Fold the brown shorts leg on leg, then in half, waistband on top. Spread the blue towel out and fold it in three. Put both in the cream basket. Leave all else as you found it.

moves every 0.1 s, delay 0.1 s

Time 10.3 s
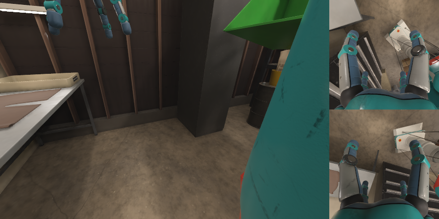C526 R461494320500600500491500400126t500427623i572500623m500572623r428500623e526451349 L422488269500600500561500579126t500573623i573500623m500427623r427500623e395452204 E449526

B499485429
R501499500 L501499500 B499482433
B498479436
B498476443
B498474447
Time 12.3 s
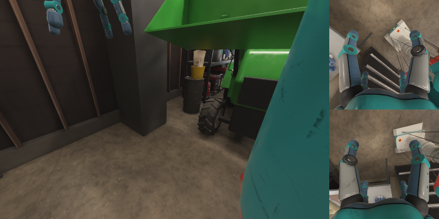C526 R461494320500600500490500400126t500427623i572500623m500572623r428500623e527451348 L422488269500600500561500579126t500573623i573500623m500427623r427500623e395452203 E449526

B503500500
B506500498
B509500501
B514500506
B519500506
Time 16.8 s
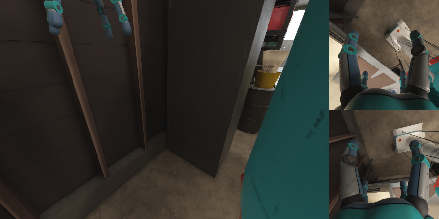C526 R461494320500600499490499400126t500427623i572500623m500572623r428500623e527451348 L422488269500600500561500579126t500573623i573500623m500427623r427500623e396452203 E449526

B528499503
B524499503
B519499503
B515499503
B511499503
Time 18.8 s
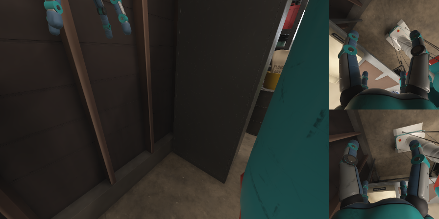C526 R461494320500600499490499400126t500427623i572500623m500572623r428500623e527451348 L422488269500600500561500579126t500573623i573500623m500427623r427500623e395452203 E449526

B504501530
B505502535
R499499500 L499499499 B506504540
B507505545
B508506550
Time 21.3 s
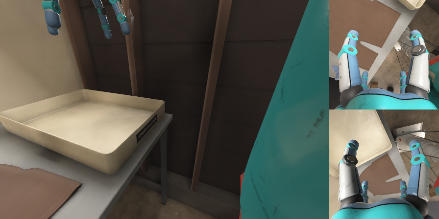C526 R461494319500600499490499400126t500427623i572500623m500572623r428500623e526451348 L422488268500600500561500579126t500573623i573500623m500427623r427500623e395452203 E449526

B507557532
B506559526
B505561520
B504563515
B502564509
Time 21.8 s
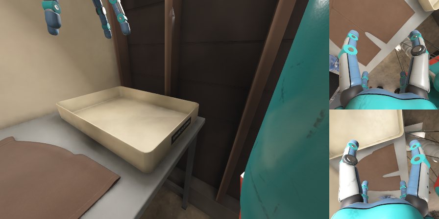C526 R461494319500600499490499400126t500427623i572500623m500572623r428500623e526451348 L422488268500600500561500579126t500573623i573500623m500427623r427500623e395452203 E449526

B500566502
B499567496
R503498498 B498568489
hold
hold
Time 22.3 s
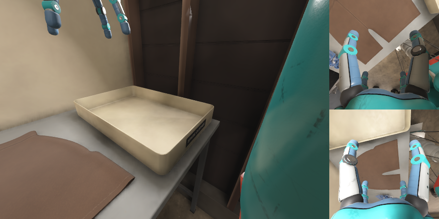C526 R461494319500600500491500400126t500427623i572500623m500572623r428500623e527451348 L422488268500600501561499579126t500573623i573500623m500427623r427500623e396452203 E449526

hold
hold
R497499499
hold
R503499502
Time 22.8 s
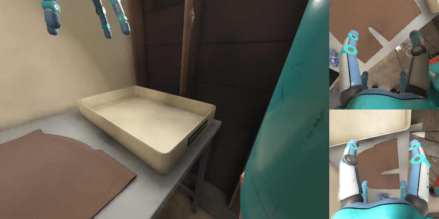C526 R461494319500600500491500400126t500427623i572500623m500572623r428500623e526451348 L422488268500600501561500579126t500573623i573500623m500427623r427500623e396452203 E449526

hold
hold
hold
R497500500 L497500500 B500500494 E502501
R503499503500501500500 L502499504500501500500 E516505
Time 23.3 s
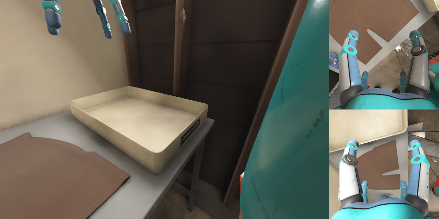C526 R461494319500600500491500400126t500427623i572500623m500572623r428500623e526451349 L422488268500600501561500579126t500573623i573500623m500427623r427500623e395452203 E448526

R513498505500502501500 L510497508500502501500 E543513
R504498501500501500500 L504498501500501500500 E577522
R494498496500499500500 L495499494 E608531
R494499498 L496499496500499500500 E630537
R500499500500499500500 E639539
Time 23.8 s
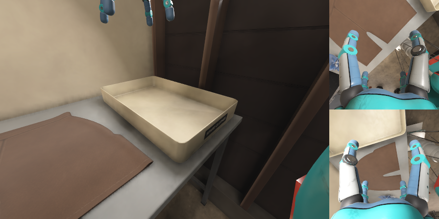C531 R489492326500600500463499407126t500427623i572500623m500572623r428500623e560449336 L437486288500600500581500558126t500573623i573500623m500427623r427500623e394450233 E464530

R501498499 L501498498500499500500 E635538
L499499498 E618534
E589526
L501499499 E553515
hold
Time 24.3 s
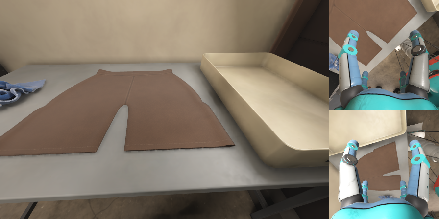C542 R553488311500600500413499451126t500427623i572500623m500572623r428500623e614445274 L489482314500600500600500495126t500573623i573500623m500427623r427500623e420446298 E504542

hold
hold
R501499499
L501499499
hold
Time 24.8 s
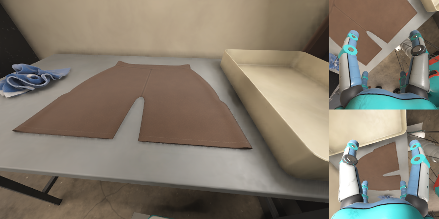C543 R560487306499600500409499459126t500427623i572500623m500572623r428500623e617444263 L496482314500600500599500486126t500573623i573500623m500427623r427500623e426446305 E509543

R498498499 L498498499
B500498504
B500498512
B500498521
R499499498 B500499529
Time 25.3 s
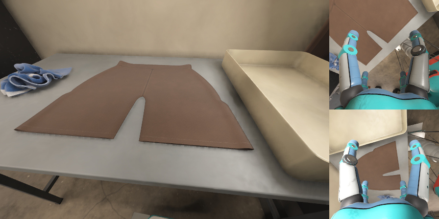C543 R560487306499600500409499459126t500427623i572500623m500572623r428500623e617444263 L496482314500600500599500486126t500573623i573500623m500427623r427500623e426445305 E509543

B500500536
L499499500 B500501543
B500503550
R499499501 B500504557
B501506563
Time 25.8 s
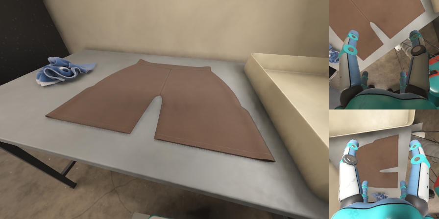C543 R560487306499600500409499459126t500427623i572500623m500572623r428500623e617445264 L496481314500600500599500486126t500573623i573500623m500427623r427500623e426446305 E509543

L499499500 B501508567
B501511570
B500513573
B500516575
B501518579
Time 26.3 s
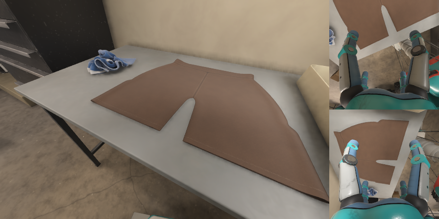C543 R559487306499600500409499459126t500427623i572500623m500572623r428500623e617445264 L495482314500600500599500486126t500573623i573500623m500427623r427500623e425446305 E509543

R499499500 L499499500 B502521581
B503524579
B505526575
B505529565
B504532555
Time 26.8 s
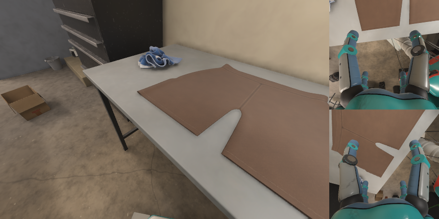C543 R559487306499600500409499459126t500427623i572500623m500572623r428500623e617445264 L495482314500600500599500486126t500573623i573500623m500427623r427500623e425446305 E509543

B503534554
B503537553
B502539547
B502541538
B501543534
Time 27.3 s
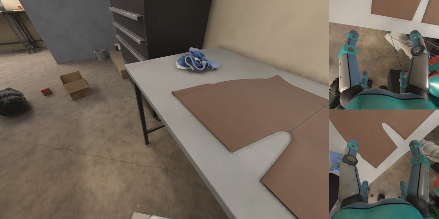C543 R559487306500600500409500459126t500427623i572500623m500572623r428500623e617444264 L495482314501600500599499486126t500573623i573500623m500427623r427500623e426446305 E509543

B501546524
B501547517
B500548514
B499550501
R501498497 L502498498 B499550498
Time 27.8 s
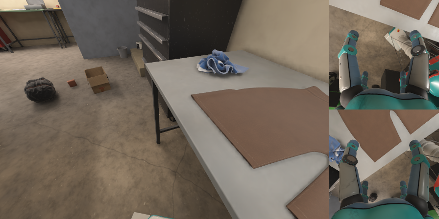C543 R559487306500600500409499459126t500427623i572500623m500572623r428500623e617444264 L495482314500600500599500486126t500573623i573500623m500427623r427500623e425446305 E509543

L501498497
hold
hold
hold
L500498498
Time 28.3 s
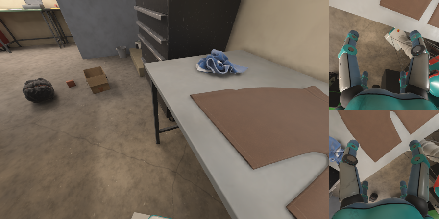C543 R559487306499600500409499459126t500427623i572500623m500572623r428500623e617444263 L496482314500600500599500486126t500573623i573500623m500427623r427500623e425446305 E509543

hold
hold
hold
hold
B500500500
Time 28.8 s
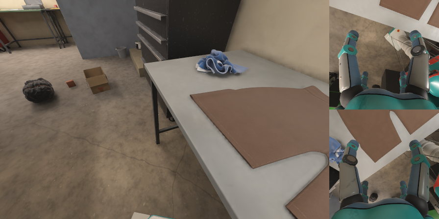C543 R559487306499600500409499459126t500427623i572500623m500572623r428500623e617444264 L496482314500600500599500486126t500573623i573500623m500427623r427500623e426446305 E509543

E486499
E458497
R498499501 L498499499 E424494
E398492
R501498497 L501498498 E389492
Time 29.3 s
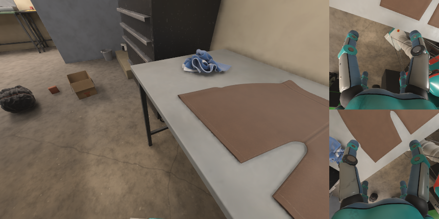C543 R547488314500600499416499446126t500427623i572500623m500572623r428500623e610445281 L483482313500600500600500501126t500573623i573500623m500427623r427500623e415446293 E500542

R503499499 E398492
E426494
hold
L501498498
hold
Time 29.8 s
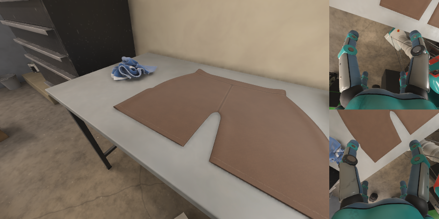C540 R502488327500600499451499413126t500427623i572500623m500572623r428500623e573446327 L445483296500600500588500547126t500573623i573500623m500427623r427500623e394447247 E472540

hold
hold
hold
hold
R500501499 L501501499
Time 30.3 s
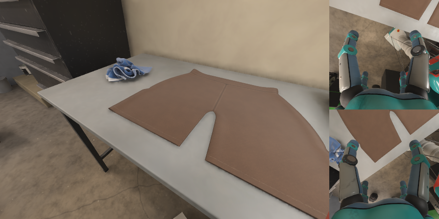C540 R500488327500600499453499412126t500427623i572500623m500572623r428500623e571446328 L444483295500600500587500549126t500573623i573500623m500427623r427500623e394447245 E471540

R500506499e499512502 L500507499e500510501
R500514499e499523503 L500514499e500519502
R500521500e499528503 L500521500e499525502
R500525500e499529503 L500525500e498527502
R501524499e500528503 L501524499e499526502
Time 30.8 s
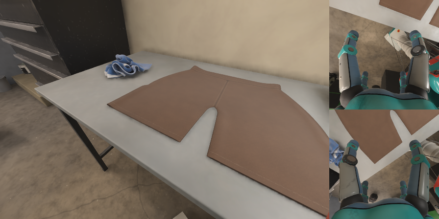C540 R499489327500600499453499412126t500427623i572500623m500572623r428500623e570448329 L444483295500600500587500549126t500573623i573500623m500427623r427500623e393448246 E471540

R501522499e500527503 L501522499e499525502
R501519499e499525502 L501519499e499523502
R500519499e499525503 L500519499e499523502
R500518499e499524503 L500518499e499522502
R501516499e499522502 L501516499e499520502
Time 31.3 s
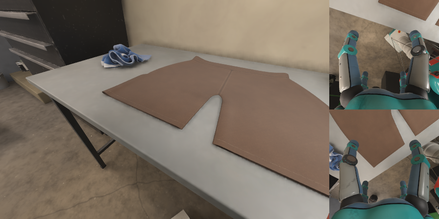C540 R500490327500600500453499412126t500427623i572500623m500572623r428500623e570451331 L444484295500600500587500549126t500573623i573500623m500427623r427500623e393450247 E471540

R501511499e499520502 L501511499e500517502
Re499512501 Le500509501
hold
hold
hold
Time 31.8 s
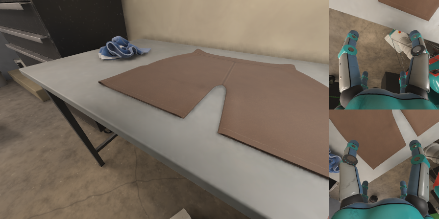C540 R500488327500600499453499412126t500427623i572500623m500572623r428500623e570451332 L444482295500600500587500549126t500573623i573500623m500427623r427500623e393449248 E471540

hold
R504503506t500504500i496500500m500496500r504500500 L502504502500503500500t500496500i496500500m500504500r504500500
R508507513t500512500i488500500m500488500r512500500 L503508505500506500500t500488500i488500500m500512500r512500500e503499502
R510509518500501500500 L504511508500507500500t500488500i488500500m500512500r512500500e504497502
R510511520t500510499i490500499m500490499r510500499 L504512509500508500500t500490500i489500500m500511500r511500500
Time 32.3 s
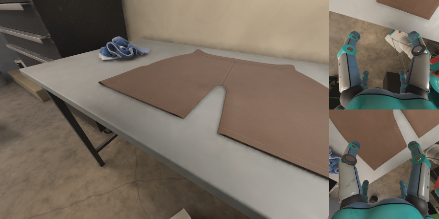C540 R501489330500600500453500412122t500432624i567500624m500567624r433500624e571452332 L445484296500600500589500545122t500568624i568500624m500432624r432500624e393449248 E471540

R511512522501501500500t500507499i490500499m500490499r510500499 L505514510500510500500t500494500i489500500m500511500r511500500
R513513524t500506500i489500500m500489500r511500500 L505515511500511500500t500495500i489500500m500511500r511500500
R514513526t500505500i488500500m500488500r512500500 L506517513500511500500t500495500i489500500m500511500r511500500
R514514527501501501500t500505500i487500500m500487500r513500500 L506518513501511500500t500494500i489500500m500511500r511500500
R515515528t500507500i488500500m500488500r512500500 L506518513501512500500t500493500i489500500m500511500r511500500
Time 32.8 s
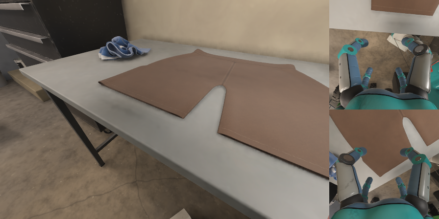C540 R508497343500600500451500413092t500445623i550500623m500550623r449500623e577456331 L447493303500600499596500528092t500555624i550500623m500450623r450500623e397452252 E471540

R516516530501501500500t500508500i488500500m500488500r512500500 L506518514500513500500t500492500i488500500m500512500r512500500
R516517531t500509500i495500500m500495500r505500500 L506519514500513500500t500491500i494500500m500506500r506500500
R516517532501501500500t500509500i495500500m500495500r505500500 L506520515500513500500t500491500i495500500m500505500r505500500
R516516531t500511500i497500500m500497500r503500500 L507520515500513500500t500490500i496500500m500504500r504500500
R516516531501501500500t500506500i489500498m500489498r511500498 L507520515501513500500t500497499i493500498m500507498r507500498
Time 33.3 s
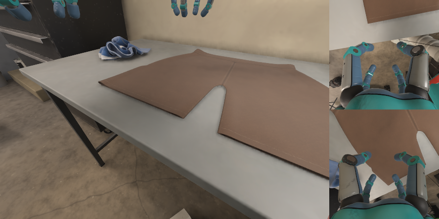C540 R516507360500600501450501414067t500457623i537500623m500537623r463500623e582461331 L450504311500600499600500504067t500543624i538500624m500462624r462500624e403459257 E471540

R516517532501501500500t500502500i498500500m500498500r502500500 L507520514501514500500t500489497i480500494m500520494r520500494
R516517532501501500500t500505499i493500499m500493499r507500499 L506520515500513500500t500496499i496500499m500504499r504500499
R516517531501501500500t500503500i503500501m500503501r497500501 L506520515500513500500t500488498i488500497m500512497r512500497
R515516530501501500500 L506519514501513500500t500501502i510500503m500490503r490500503
R515515529501501500500 L506518513501512500500t500503501i509500502m500491502r491500502
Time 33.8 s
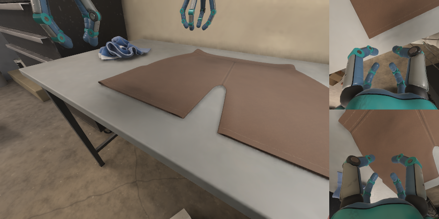C540 R525517378500600502448501414051t500466623i530500623m500530623r470500623e581466331 L453516320500600499598500478044t500532622i525500621m500475621r475500621e411465261 E471540

R514514528501501500500 L506517513500512500500
R514514526501501500500 L506516513500511500500t500502500
R513513524501501500500 L506515511500510500500
R512511523 L505514510501510500500
R511510521501501500500 L504513510501509500500
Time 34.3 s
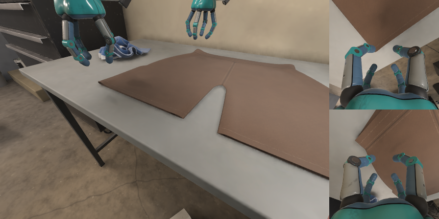C540 R533525393500600503447502415054t500466623i534500623m500534623r466500623e575471333 L456526327500600499591500458055t500534623i534500623m500466623r466500623e421471264 E471540

R509509518 L503511509500508500500
R508507515 L504509507500506500500
R505503509501500500500 L503504503500503500500
L501500500
hold
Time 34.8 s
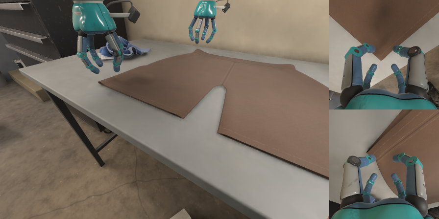C540 R538531403500600503446502416054t500466623i534500623m500534623r466500623e566473334 L458532332500600499584499446055t500534623i534500623m500466623r466500623e428474266 E471540

hold
R500499499
hold
R500498498 L500498499
L500497498
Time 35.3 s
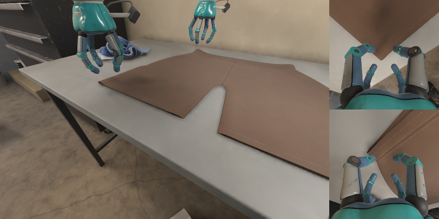C540 R538531403500600504446503416054t500466623i534500623m500534623r466500623e566473334 L458532332500600499584500446055t500534623i534500623m500466623r466500623e428474266 E471540

hold
hold
hold
R501501500 L500502500
R501505500 L499505501
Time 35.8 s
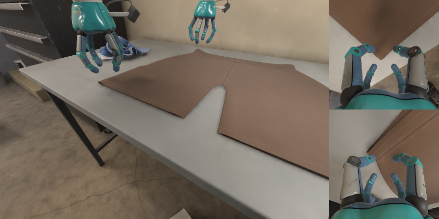C540 R538530402500600504446503416054t500466623i534500623m500534623r466500623e566473334 L458532332500600499584500446055t500534623i534500623m500466623r466500623e428474266 E471540

R501509500 L498508501501501500500
R501510501 L498509501
R501511501 L498510501
R502511501 L498510501
R503511502 L498510501
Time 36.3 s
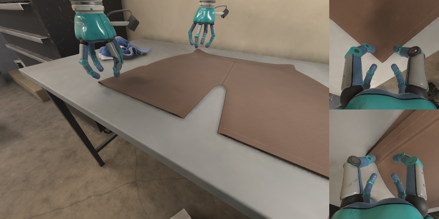C540 R538536403500600504446503416054t500466623i534500623m500534623r466500623e564476334 L457536333500600500584500446055t500534623i534500623m500466623r466500623e429476266 E471540

R501511501501500501500 L499509501
R501509500 L499508501
R502506501 L499506500
hold
L500500500
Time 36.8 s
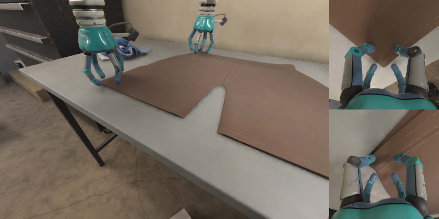C540 R539542404499600504446503416054t500466623i534500623m500534623r466500623e562479334 L456542333500600500584500446055t500534623i534500623m500466623r466500623e430479266 E471540

R500499499
L501498499
hold
hold
R501500499 L500500499
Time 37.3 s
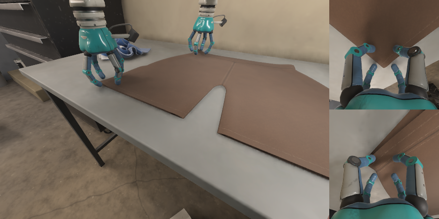C540 R539542404499600504446503416054t500466623i534500623m500534623r466500623e562479334 L456542334500600500584500446055t500534623i534500623m500466623r466500623e431480266 E471540

R500501499 L500502499
R500503499 L500503499
R500503499 L501503499
R501503500 L501503499
R501502500 L500504499
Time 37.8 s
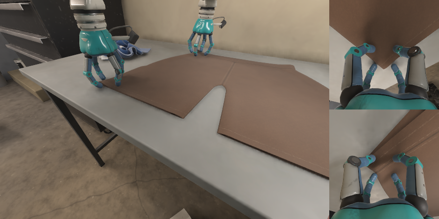C540 R539544404499600504446503416054t500466623i534500623m500534623r466500623e561480334 L456543334500600501584500446055t500534623i534500623m500466623r466500623e431480266 E471540

R500501500
Ri501500500 L500504499i501500501
Lt500501501
hold
Rt500504500i497500500m500496500r504500500 Lt500497501i497500501m500504500r504500500
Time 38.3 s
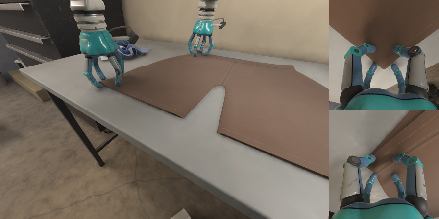C540 R539544404499600504446503416054t500466623i533500623m500534623r466500623e560481334 L456544334501600501584500446055t500534623i534500622m500466623r466500623e431480266 E471540

R501500499t500505500i496500500m500495500r505500500 L501503499t500496500i496500501
R501500499500500500500m500495500r505500500 L502502499t500495500m500504500r504500500
Rt500505500i496500501m500495500r505500500 Lt500495500i496500500m500504500r504500500
R501499499t500505500i496500501m500494500r505500500 L501502499t500495500i495500500m500504500r504500500
Rt500505500i496500500r506500500 L501502499t500495500m500504500r504500500
